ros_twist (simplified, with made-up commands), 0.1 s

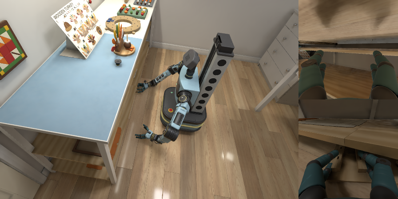R 535 -303 37, 87 43 -24, 44 -90 0, 43, tips 19 -30 131, 19 30 131, -19 49 131, -19 -45 132. L 391 311 91, 86 -40 -31, 42 91 0, 112, tips 19 66 131, 19 -66 131, -19 -66 131, -19 66 131. Base. Camera 315 1089 1468, 3 -66 -75, -99 -14 8

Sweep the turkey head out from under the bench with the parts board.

right_twist: {linear: {x: 0.000, y: 0.000, z: 0.000}, angular: {x: 0.00, y: 0.00, z: 0.00}}
right_gripper: {position: 0.044}
right_thumb: {thumb_x: 0.000, thumb_y: 0.000, thumb_z: 0.000}
right_index: {index_x: 0.000, index_y: 0.000, index_z: 0.000}
right_middle: {middle_x: 0.000, middle_y: 0.000, middle_z: 0.000}
right_ring: {ring_x: 0.000, ring_y: 0.000, ring_z: 0.000}
left_twist: {linear: {x: 0.000, y: 0.000, z: 0.000}, angular: {x: 0.00, y: 0.00, z: 0.00}}
left_gripper: {position: 0.112}
left_thumb: {thumb_x: 0.000, thumb_y: 0.000, thumb_z: 0.000}
left_index: {index_x: 0.000, index_y: 0.000, index_z: 0.000}
left_middle: {middle_x: 0.000, middle_y: 0.000, middle_z: 0.000}
left_ring: {ring_x: 0.000, ring_y: 0.000, ring_z: 0.000}
cmd_vel: {linear: {x: 0.000, y: 0.000}, angular: {z: 0.00}}
